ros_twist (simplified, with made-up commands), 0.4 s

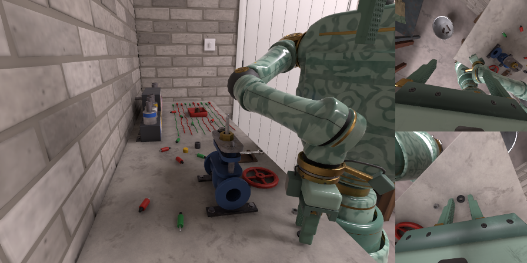R 443 118 19, 1 0 -100, 71 70 0, 32. L 513 231 356, 0 0 -100, 0 -100 0, 110. Base. Camera 771 288 334, -45 -82 -35, -88 48 0

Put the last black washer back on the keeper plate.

right_twist: {linear: {x: 0.002, y: 0.000, z: -0.011}, angular: {x: 0.00, y: 0.00, z: 0.00}}
right_gripper: {position: 0.032}
left_twist: {linear: {x: 0.000, y: 0.000, z: 0.000}, angular: {x: 0.00, y: 0.00, z: 0.00}}
left_gripper: {position: 0.110}
cmd_vel: {linear: {x: 0.000, y: 0.000}, angular: {z: 0.000}}
